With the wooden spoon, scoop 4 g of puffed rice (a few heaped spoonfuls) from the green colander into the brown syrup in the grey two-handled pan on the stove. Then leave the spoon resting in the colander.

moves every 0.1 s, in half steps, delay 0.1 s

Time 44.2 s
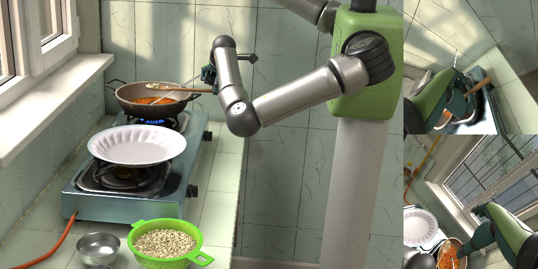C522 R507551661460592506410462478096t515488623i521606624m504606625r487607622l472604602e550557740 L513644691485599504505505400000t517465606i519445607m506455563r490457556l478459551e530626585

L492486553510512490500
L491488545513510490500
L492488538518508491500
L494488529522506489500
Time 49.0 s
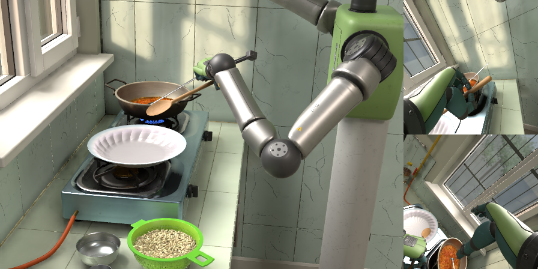C522 R507551661460592506410462478096t515488623i521606624m504606625r487607622l472604602e550557740 L512626658508584553545544423000t517465606i519445607m506455563r490457556l478459551e550636547

L499504419485492490500
L498504418485490490500
L498504418485490490500
L497504419485492490500
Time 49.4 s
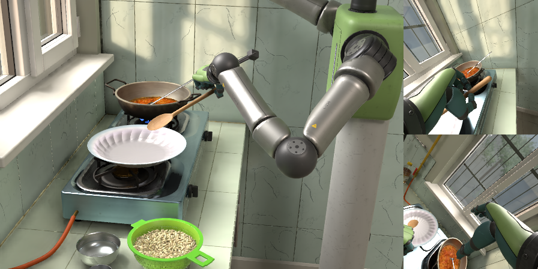C522 R507551661460592506410462478096t515488623i521606624m504606625r487607622l472604602e550557740 L512627640511589544554532422000t517465606i519445607m506455563r490457556l478459551e556629534

L494504417485492487500
L493504414485490487500
L493506414487490487500
L493506414489492488500
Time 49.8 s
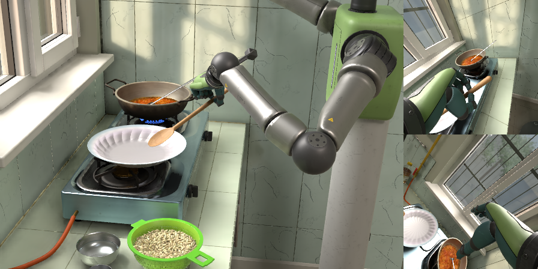C522 R507551661460592506410462478096t515488623i521606624m504606625r487607622l472604602e550557740 L511628621516592535562518423000t517465606i519445607m506455563r490457556l478459551e564621523

L492506416487492487500
L494508417489492485500
L497514422493490486500
L501524426497488487500
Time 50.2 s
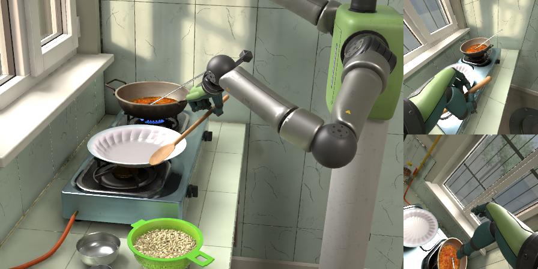C522 R507551661460592506410462478096t515488623i521606624m504606625r487607622l472604602e550557740 L510630602524592530568506427000t517465606i519445607m506455563r490457556l478459551e572613515

L505534434503486490500
L509542442506486489500
L509546445509484489500
L509550448510484490500
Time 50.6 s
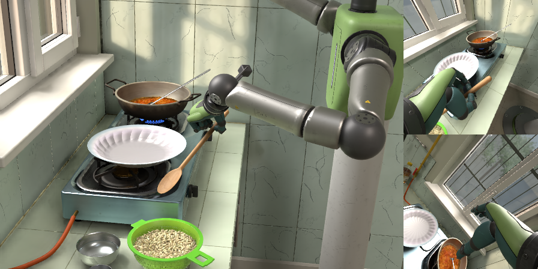C522 R507551661460592506410462478096t515488623i521606624m504606625r487607622l472604602e550557740 L511638589528589535575502434000t517465606i519445607m506455563r490457556l478459551e583604509

L507550451512488492500
L500550459512490492500
L494550466509494492500
L492548475508498494500
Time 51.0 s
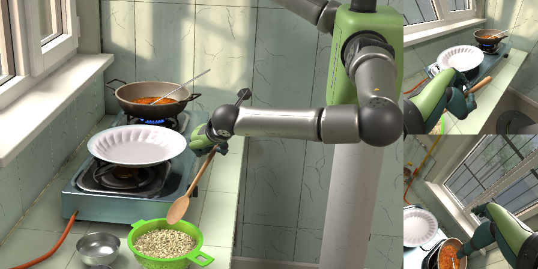C522 R507551661460592506410462478096t515488623i521606624m504606625r487607622l472604602e550557740 L512649579531584546581502442000t517465606i519445607m506455563r490457556l478459551e590595505

L490546481505500497500t503480489
L488544483501500498500e492530506
L488542483497500500500
L489540485495500503500
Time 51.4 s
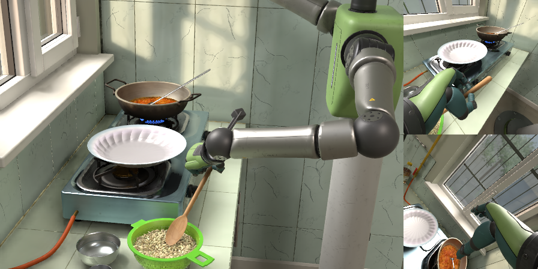C522 R507551661460592506410462478096t515488623i521606624m504606625r487607622l472604602e550557740 L510659575533581549581502442000t518465606i519445607m506455563r490457556l478459551e589602507

L490540487492500506500
L493538489488500508500
L494534492484500510500
L495534493483500512500
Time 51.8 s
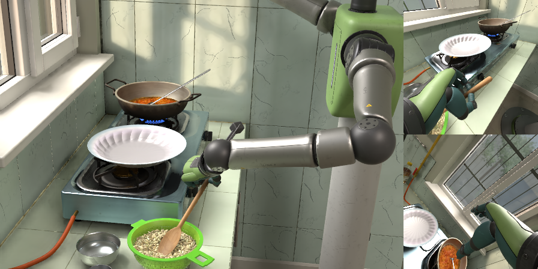C522 R507551661460592506410462478096t515488623i521606624m504606625r487607622l472604602e550557740 L508667572529586543581502442000t518465606i519445607m506455563r490457556l478459551e589606508

L494534492484500513500
L492536491484500513500
L494534492484500513500
L496528492487500510500
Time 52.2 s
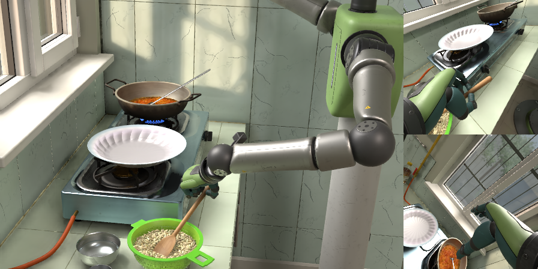C522 R507551661460592506410462478096t515488623i521606624m504606625r487607622l472604602e550557740 L506675569520593532581502441000t518465606i519445607m506455563r490457556l478459551e589607508

L496518492489500507500
L495512496493498505500
L498506499
hold
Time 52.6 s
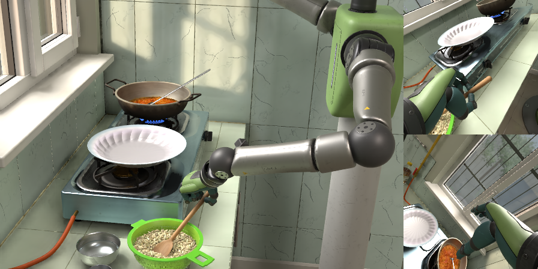C522 R507551661460592506410462478096t515488623i521606624m504606625r487607622l472604602e550557740 L505679568516595526581502442000t518465606i519445607m506455563r490457556l478459551e589608508

hold
hold
hold
hold
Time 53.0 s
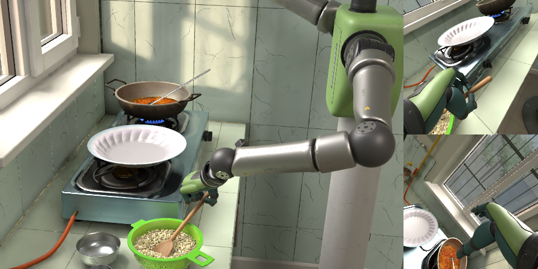C522 R507551661460592506410462478096t515488623i521606624m504606625r487607622l472604602e550557740 L505679568516595526581502442000t518465606i519445607m506455563r490457556l478459551e589608508

hold
hold
hold
hold
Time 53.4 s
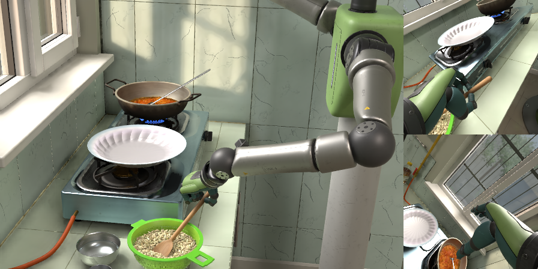C522 R507551661460592506410462478096t515488623i521606624m504606625r487607622l472604602e550557740 L505679568516595526581502442000t518465606i519445607m506455563r490457556l478459551e589608508

hold
hold
hold
hold
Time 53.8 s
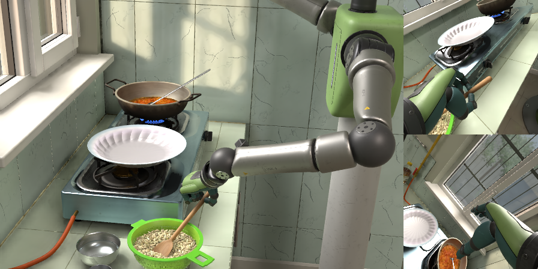C522 R507551661460592506410462478096t515488623i521606624m504606625r487607622l472604602e550557740 L505679568516595526581502442000t518465606i519445607m506455563r490457556l478459551e589608508

hold
hold
hold
hold
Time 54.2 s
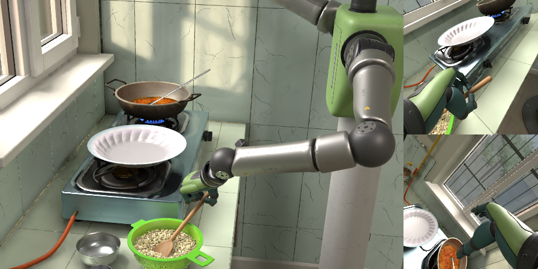C522 R507551661460592506410462478096t515488623i521606624m504606625r487607622l472604602e550557740 L505679568516595526581502442000t518465606i519445607m506455563r490457556l478459551e589608508

hold
hold
hold
hold
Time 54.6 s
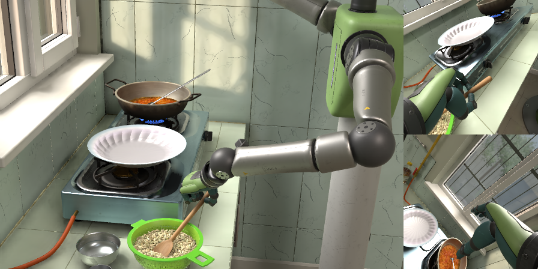C522 R507551661460592506410462478096t515488623i521606624m504606625r487607622l472604602e550557740 L505679568516595526581502442000t518465606i519445607m506455563r490457556l478459551e589608508

hold
hold
hold
hold
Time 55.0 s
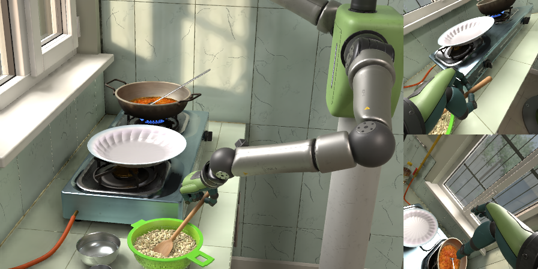C522 R507551661460592506410462478096t515488623i521606624m504606625r487607622l472604602e550557740 L505679568516595526581502442000t518465606i519445607m506455563r490457556l478459551e589608508

hold
hold
hold
hold
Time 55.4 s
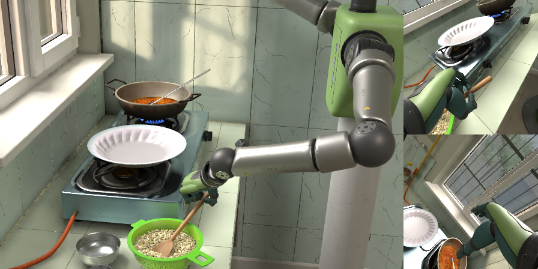C522 R507551661460592506410462478096t515488623i521606624m504606625r487607622l472604602e550557740 L505679568516595526581502442000t518465606i519445607m506455563r490457556l478459551e589608508

hold
hold
hold
hold
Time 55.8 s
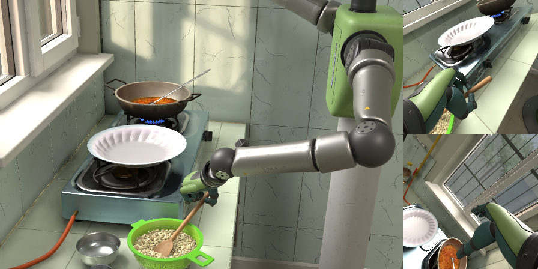C522 R507551661460592506410462478096t515488623i521606624m504606625r487607622l472604602e550557740 L505679568516595526581502442000t518465606i519445607m506455563r490457556l478459551e589608508

hold
hold
hold
hold
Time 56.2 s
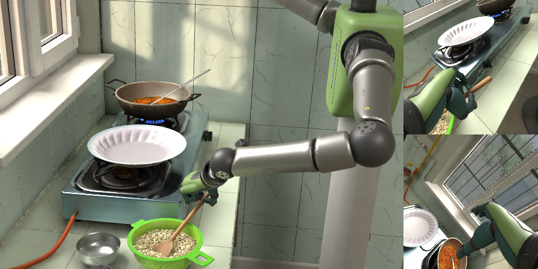C522 R507551661460592506410462478096t515488623i521606624m504606625r487607622l472604602e550557740 L505679568516595526581502442000t518465606i519445607m506455563r490457556l478459551e589608508

hold
hold
hold
hold
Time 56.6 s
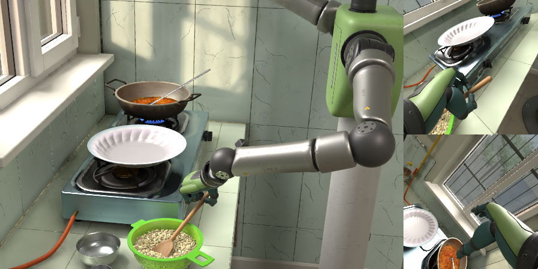C522 R507551661460592506410462478096t515488623i521606624m504606625r487607622l472604602e550557740 L505679568516595526581502442000t518465606i519445607m506455563r490457556l478459551e589608508

hold
hold
hold
hold
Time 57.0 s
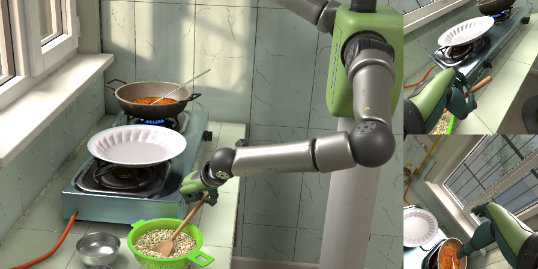C522 R507551661460592506410462478096t515488623i521606624m504606625r487607622l472604602e550557740 L505679568516595526581502442000t518465606i519445607m506455563r490457556l478459551e589608508

hold
hold
hold
hold
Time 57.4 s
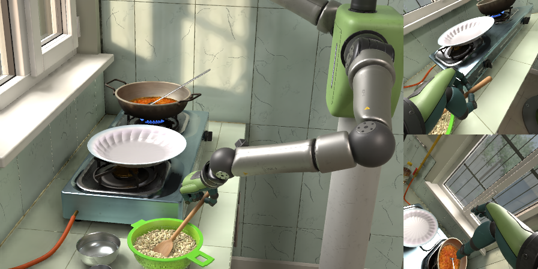C522 R507551661460592506410462478096t515488623i521606624m504606625r487607622l472604602e550557740 L505679568516595526581502442000t518465606i519445607m506455563r490457556l478459551e589608508

hold
hold
hold
hold
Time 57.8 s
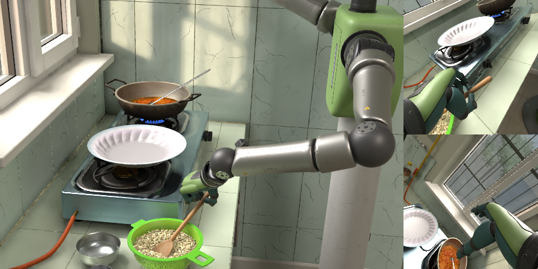C522 R507551661460592506410462478096t515488623i521606624m504606625r487607622l472604602e550557740 L505679568516595526581502442000t518465606i519445607m506455563r490457556l478459551e589608508

hold
hold
hold
hold
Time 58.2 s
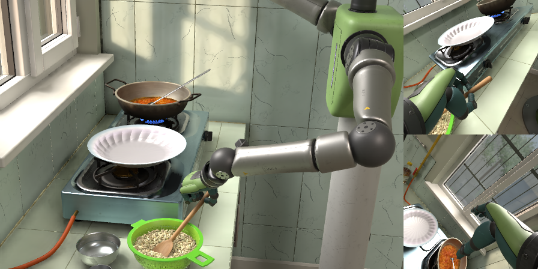C522 R507551661460592506410462478096t515488623i521606624m504606625r487607622l472604602e550557740 L505679568516595526581502442000t518465606i519445607m506455563r490457556l478459551e589608508

hold
hold
Lt503484492i504517487
Lt501494498i501507496
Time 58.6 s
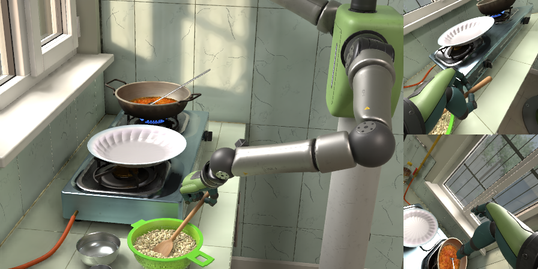C522 R507551661460592506410462478096t515488623i521606624m504606625r487607622l472604602e550557740 L505679568516595526581502442000t518465606i519445607m506455563r490457556l478459551e589608508

Lt500501500i500500501
Li500499500
Lt500501500i500498500
Lt500502500i500498499
